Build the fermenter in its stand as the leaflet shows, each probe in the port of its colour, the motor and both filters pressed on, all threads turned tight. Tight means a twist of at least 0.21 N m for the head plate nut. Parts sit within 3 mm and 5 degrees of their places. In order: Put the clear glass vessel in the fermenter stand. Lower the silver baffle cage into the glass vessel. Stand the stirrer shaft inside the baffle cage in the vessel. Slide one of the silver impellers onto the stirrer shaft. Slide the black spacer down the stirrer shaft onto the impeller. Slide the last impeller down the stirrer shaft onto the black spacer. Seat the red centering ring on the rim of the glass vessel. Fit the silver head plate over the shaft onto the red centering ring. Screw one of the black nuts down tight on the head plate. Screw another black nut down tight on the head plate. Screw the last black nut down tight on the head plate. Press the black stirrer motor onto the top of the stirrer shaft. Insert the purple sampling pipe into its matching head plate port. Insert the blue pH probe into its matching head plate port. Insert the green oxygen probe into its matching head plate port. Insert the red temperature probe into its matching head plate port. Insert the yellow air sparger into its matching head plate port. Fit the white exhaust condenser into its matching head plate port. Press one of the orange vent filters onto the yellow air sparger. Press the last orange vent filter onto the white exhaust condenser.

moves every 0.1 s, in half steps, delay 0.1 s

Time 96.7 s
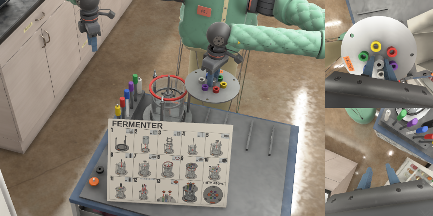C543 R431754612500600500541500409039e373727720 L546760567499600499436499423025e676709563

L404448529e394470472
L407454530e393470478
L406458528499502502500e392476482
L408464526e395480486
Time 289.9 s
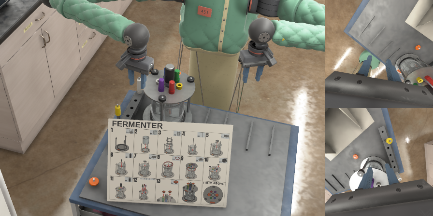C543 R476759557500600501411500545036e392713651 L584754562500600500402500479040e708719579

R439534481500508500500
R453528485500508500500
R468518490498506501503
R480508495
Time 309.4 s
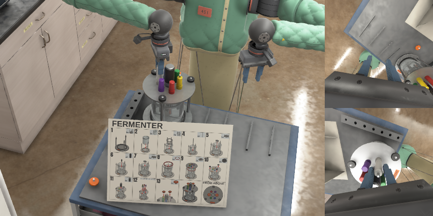C543 R499759583500600500478500597029e394703653 L584754562500600500402500479040e707719579

R499456502
R499428502
R495410497500502500500
R480424470500504500500e511474495
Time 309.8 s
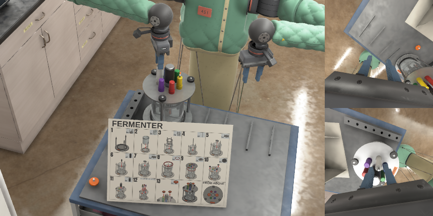C543 R499750582500600500478500597029e394699653 L584754562500600500402500479040e707719579

R462448440500506500500e510488489
R448480420500506500500e510506481
R442506412500506500500e508520475
R441514410500508500500e511520470
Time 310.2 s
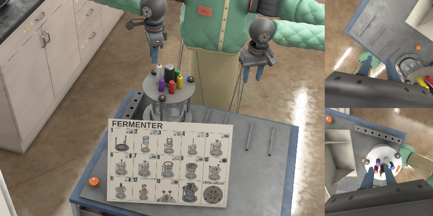C543 R491739571500600500481500598029e396696653 L584754563500600500402500479040e707719579

R443514414498508501500e513516470
R443512414498508501500e516516467
R442512412498508501500
R441514410498508501500
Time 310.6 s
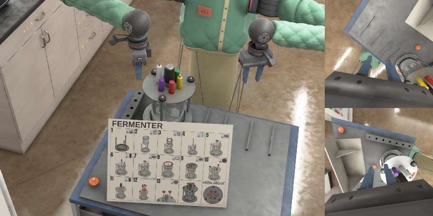C543 R476743548501600501488500599029e398699647 L584754562500600500402500479040e707719579

R441514410498508501500
R441514410498508501500
R444514411498506501500e536512447
R441514408498508501500
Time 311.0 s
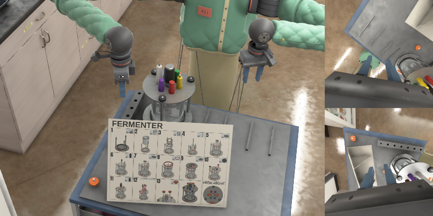C543 R465746531501600500493500600029e401702641 L584754562500600500402500479040e707719579

R444516411499508502500
R448530420499506502500
R452546426498506501497
R461568438498506501500
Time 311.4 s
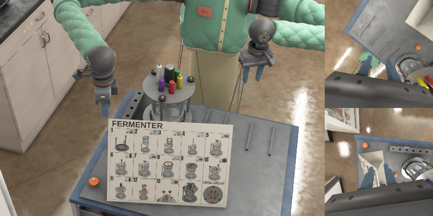C543 R452751511500600501498499600029e408704631 L584754562500600500402500479040e708719579

R469588452
R471598460498504501500
R473600461498504501500
R476598465
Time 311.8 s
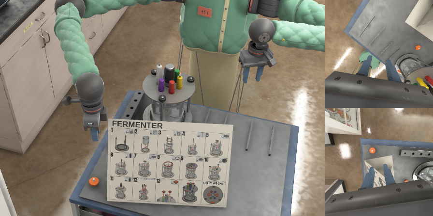C543 R444769499501600501502499600026e413714623 L584754562500600500402500479040e708719579

R480596472498502501500e535554460
R489598482
R497588495
R499574502
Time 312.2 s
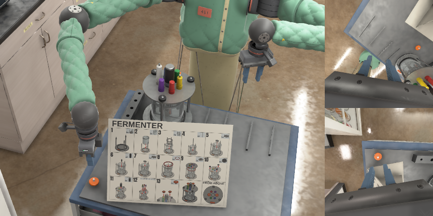C543 R440791492501600500504500600026e417724618 L584754562500600500402500479040e708719579

R497556503
R499536502
R501524502500502500500
R501510502
